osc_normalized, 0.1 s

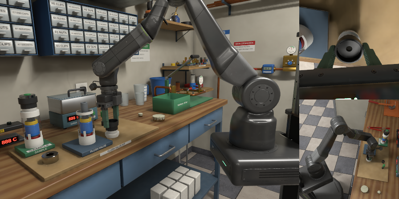R 576 -116 72, 0 0 -100, -42 -91 0, 57. Base. Camera 409 684 321, 1 -98 -19, -100 0 -3

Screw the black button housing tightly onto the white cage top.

[0.001, 0.003, -0.013, 0.001, 0.000, -0.166, 0.17, 0.000, 0.000, 0.000]
